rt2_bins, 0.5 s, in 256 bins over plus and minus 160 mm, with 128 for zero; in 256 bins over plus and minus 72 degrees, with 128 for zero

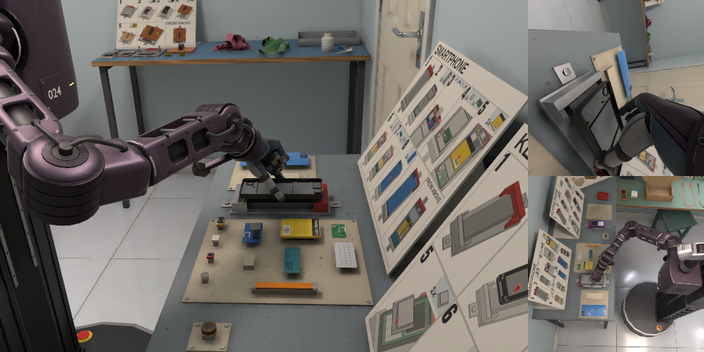R 524 -17 840, 58 1 -82, -5 100 -2, 48, tips 13 -2 105, 12 79 107, 6 38 53, -9 35 47, -18 35 43. Base. Camera 610 -838 1234, -13 90 -41, 99 12 -4

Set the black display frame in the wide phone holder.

0 126 129 118 130 127 127 153 128 128 128 128 128 128 128 128 128 128 128 128 128 128 128 128 128 128
